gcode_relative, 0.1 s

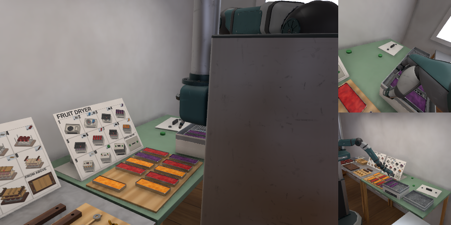R 478 583 169, -15 40 -90, 93 37 1, 35, tips 15 12 125, 15 81 125, 6 43 74. Base. Camera -524 -82 548, 77 58 -26, 60 -80 2

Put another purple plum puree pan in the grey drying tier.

G91 G1 X0.0 Y0.0 Z0.0 A0.0 B0.0 C0.0 S34.8
M100 (base) -5.1 0.0 0.5
